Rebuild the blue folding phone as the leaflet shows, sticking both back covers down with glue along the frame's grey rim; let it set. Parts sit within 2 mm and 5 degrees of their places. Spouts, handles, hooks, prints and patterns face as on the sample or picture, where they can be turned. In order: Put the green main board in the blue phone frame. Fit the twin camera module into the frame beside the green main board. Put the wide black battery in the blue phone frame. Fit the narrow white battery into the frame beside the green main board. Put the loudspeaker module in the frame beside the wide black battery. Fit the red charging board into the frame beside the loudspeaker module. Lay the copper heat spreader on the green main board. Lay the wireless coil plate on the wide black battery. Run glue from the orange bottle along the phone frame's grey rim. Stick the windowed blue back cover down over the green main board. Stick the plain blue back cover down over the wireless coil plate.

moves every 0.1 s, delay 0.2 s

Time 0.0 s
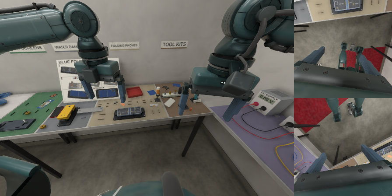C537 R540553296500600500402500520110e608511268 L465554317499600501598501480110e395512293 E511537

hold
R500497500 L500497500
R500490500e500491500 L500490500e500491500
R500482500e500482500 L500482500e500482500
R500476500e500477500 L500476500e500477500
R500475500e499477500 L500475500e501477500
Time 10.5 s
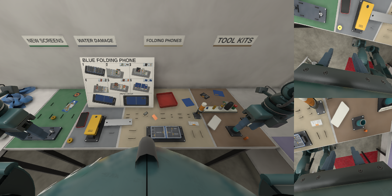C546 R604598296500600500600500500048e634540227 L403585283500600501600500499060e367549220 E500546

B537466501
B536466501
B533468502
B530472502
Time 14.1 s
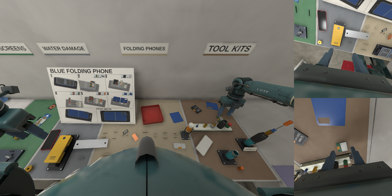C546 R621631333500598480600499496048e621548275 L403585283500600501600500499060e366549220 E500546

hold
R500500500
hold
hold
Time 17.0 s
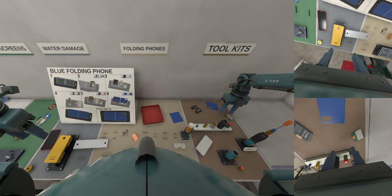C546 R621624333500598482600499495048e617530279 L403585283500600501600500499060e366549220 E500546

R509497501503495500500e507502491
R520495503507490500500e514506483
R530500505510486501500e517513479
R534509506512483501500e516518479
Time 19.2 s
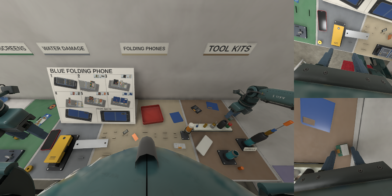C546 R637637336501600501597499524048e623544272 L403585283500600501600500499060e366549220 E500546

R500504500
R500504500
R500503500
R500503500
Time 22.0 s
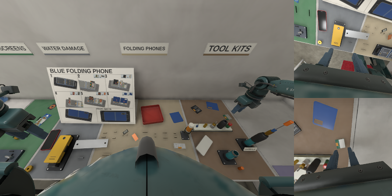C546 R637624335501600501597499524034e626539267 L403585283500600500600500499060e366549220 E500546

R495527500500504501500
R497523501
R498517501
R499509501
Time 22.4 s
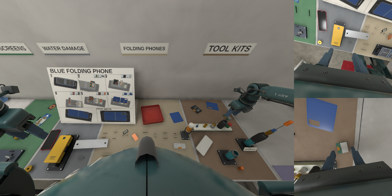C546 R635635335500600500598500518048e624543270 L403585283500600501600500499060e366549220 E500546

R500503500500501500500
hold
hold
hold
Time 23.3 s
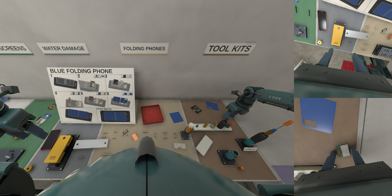C546 R634639336500600500598500517048e623545272 L403585283500600501600500499060e366549220 E500546

R499504500
R500500500
hold
hold
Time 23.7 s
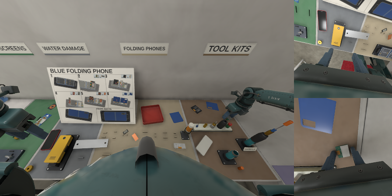C546 R634640336500600500598500517048e623546273 L403585283500600501600500499060e366549220 E500546

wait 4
R500500500500500500482
hold
hold
hold
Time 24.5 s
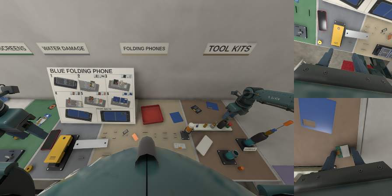C546 R634640336500600500598500518043e623546273 L403585283500600501600500499060e366549220 E500546

hold
hold
R500488500500500500490
R499476499
R494465492
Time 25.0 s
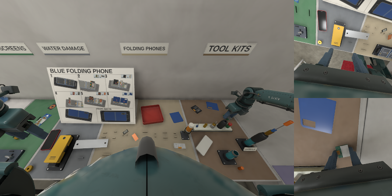C546 R634639336500600500598500518037e623546272 L403585283500600501600500499060e366549220 E500546

R489460483500502500500
R481461472500504500500
R475466463500505500500
R472470459499505501500
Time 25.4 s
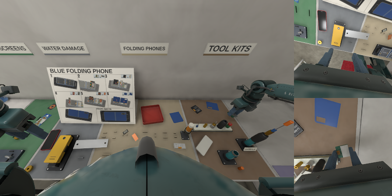C546 R631624331501600501599499516037e627539264 L403585283500600500600500499060e366549220 E500546

R471471458499505501500
R471471458499506501500
R471471458499506500500
R474473462499505500500
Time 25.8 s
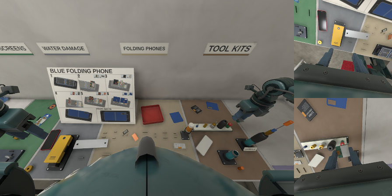C546 R619611314501600501600499508037e633538244 L403585283500600500600500499060e366549220 E500546

R477476466499504501500
R482481474499503501500
R487488482499502500500
R493494491
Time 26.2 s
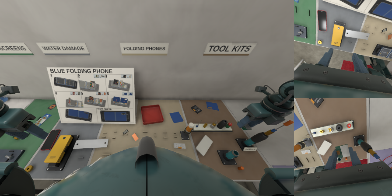C546 R608599298500600501600500501037e634542229 L403585283500600500600500499060e366549220 E500546

hold
hold
R500501500
hold
hold
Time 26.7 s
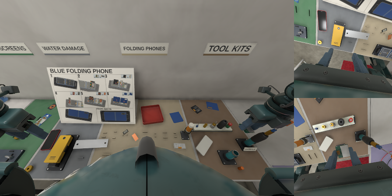C546 R605597295501600500600499500037e634543226 L403585283500600501600500499060e366549220 E500546

hold
B500503500
B500506500
R499499500 B499509500
B499512500
B499515500
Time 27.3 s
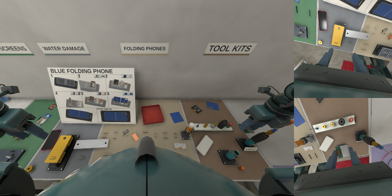C546 R605597295500600500600500500037e634543226 L403585283500600501600500499060e366549220 E500546

B499518500
B499521500
B499523500
B499525500
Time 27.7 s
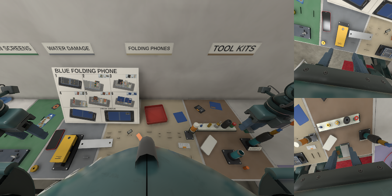C546 R605597295500600500600500500037e634543226 L403585283500600500600500499060e366549220 E500546

B499528500
B499530500
B498532499
B498534499
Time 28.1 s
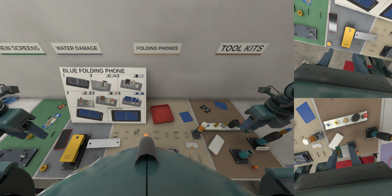C546 R605597295500600500600500500037e634543226 L403585283500600501600500499060e366549220 E500546

B498536500
B498537500
B498538500
B498538500
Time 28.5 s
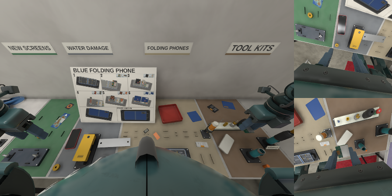C546 R605597295500600501600500500037e634543226 L403585283500600501600500499060e366549220 E500546

B498539500
B498540500
B498540500
B498540500
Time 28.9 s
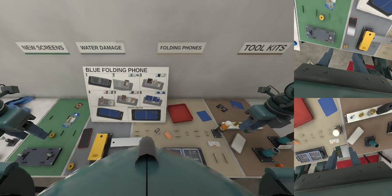C546 R605597295501600500600499500037e634543226 L403585283500600501600500499060e366549220 E500546

B498539499
B498539499
B498538500
B498537500
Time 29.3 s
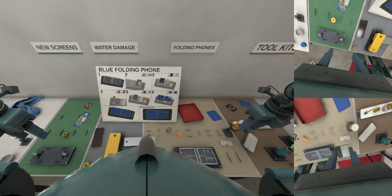C546 R605597295501600500600499500037e634543226 L403585283500600501600500499060e366549220 E500546

B498536500
B498535500
B499533500
B499531500
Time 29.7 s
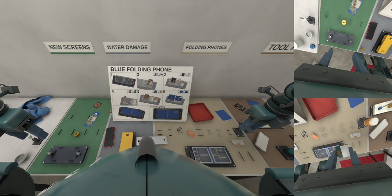C546 R605597295501600500600499500037e634543226 L403585283500600501600500499060e366549220 E500546

B499528500
B498526500
B498524500
B499522500
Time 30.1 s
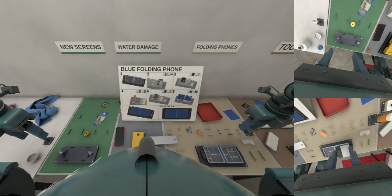C546 R605597295501600500600499500037e634543226 L403585283500600500600500499060e366549220 E500546

B500519500
B499516500
B499513500
B499510500
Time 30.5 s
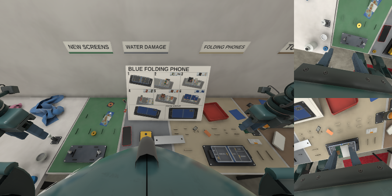C546 R605597295501600501600499500037e634543226 L403585283500600501600500499060e367549220 E500546

B500507500
B500504500
hold
hold
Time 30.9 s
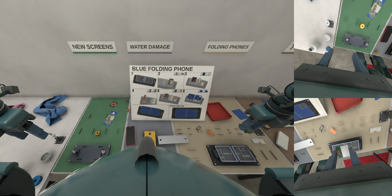C546 R605597295501600501600499500037e634543226 L403585283500600501600500499060e367549220 E500546

R505508495
R510517490
R516526484
R520532481
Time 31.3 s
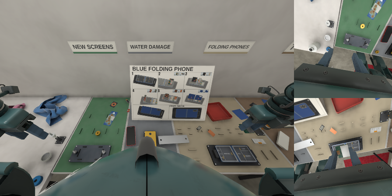C546 R606598294501600501600499500037e634543225 L403585283500600500600500499060e366549220 E500546

R523537479
R525539478500501500500e494506475
R522538479
R517534483
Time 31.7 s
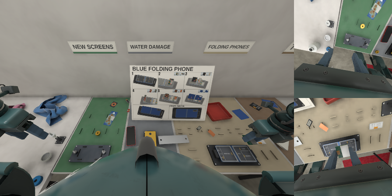C546 R614612287500600500600500500037e632545215 L403585283500600501600500499060e366549220 E500546

R510527490499500500500
R504520496
R501511499
hold
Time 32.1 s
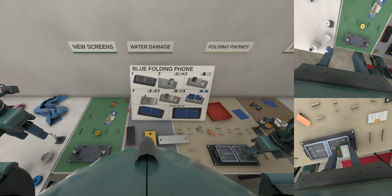C546 R621626279500600500600500499037e631545210 L403585283500600501600500499060e366549220 E500546

hold
hold
hold
R500502499
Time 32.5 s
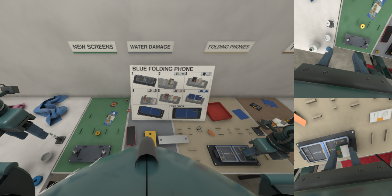C546 R622629279500600499600500499037e631545211 L403585283500600501600500499060e366549220 E500546

R500504498
R500505497
R499504497
R499503498
R500503500e501497502
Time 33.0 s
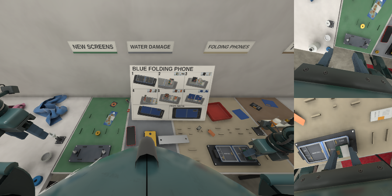C546 R622630278500600499600500499037e631545211 L403585283500600501600500499060e366549220 E500546

R500503500e502494504
R500502500e501496502
R500502500
R500502500
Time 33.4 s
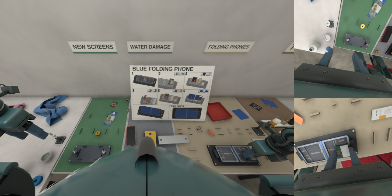C546 R622632278500600499600500499037e632543212 L403585283500600501600500499060e366549220 E500546

R500503500
R500500500
hold
hold
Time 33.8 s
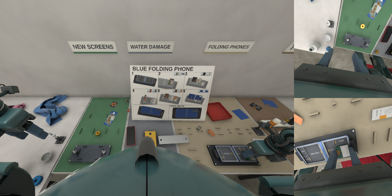C546 R622632278501600500600499499037e632543212 L403585283500600501600500499060e367549220 E500546

hold
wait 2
R499500500500500500510
R499500500500500500506
hold
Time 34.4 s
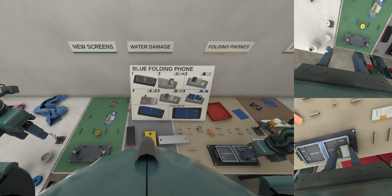C546 R622632278500600499600500499037e632543212 L403585283500600501600500499060e366549220 E500546

hold
R500498500
R500495500
R500490500
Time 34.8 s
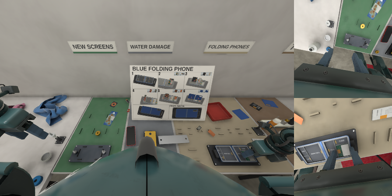C546 R621632278500600499600500499043e632543212 L403585283500600501600500499060e366549220 E500546

R500485500
R501486500
hold
R500498500
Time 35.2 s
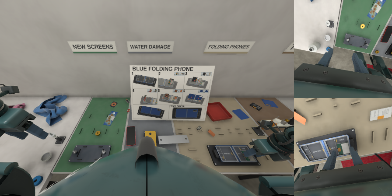C546 R621628278500600499600500499043e631543210 L403585283500600501600500499060e366549220 E500546

hold
hold
R497488501 L506504510502503500488
R493474502 L512509522503506500500
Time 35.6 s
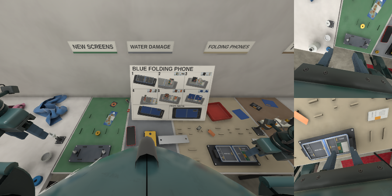C546 R621626278500600499600500499043e631543209 L403585283500600501600500499060e366549220 E500546

R484463504e498503493 L519514533504509500500
R473457505e500503499 L525517541505511499500
R466453506e502502508 L529519547506512499500
R463452506e504502516 L530520549507512499500
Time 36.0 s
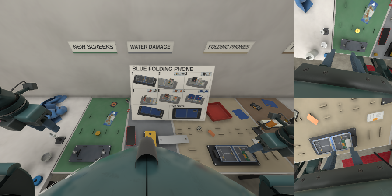C546 R616614279500600500600500499043e630544207 L410589294500600505599500489048e365544228 E500546

R465453507500500501500 L530521550507513498500
R468458506 L530521550506514498500
R475468505500500500500 L531520550506514498500
R483478503 L531519550507513498500
